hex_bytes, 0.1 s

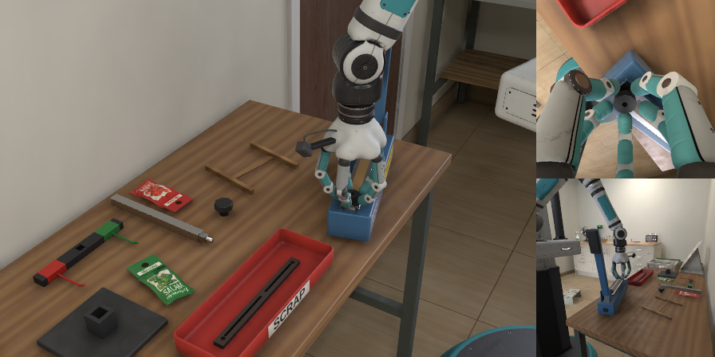R 129 643 940, 0 100 0, 43 0 90, 33, tips 0 -24 146, 22 -8 146, 14 20 145, -15 20 146, -22 -7 146. Base. Camera 731, -1 54 84, 100 3 0

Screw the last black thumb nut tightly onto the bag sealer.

7FE8057FF7FF801585C788008008008008008008008008008008008007FA7F2802800800800
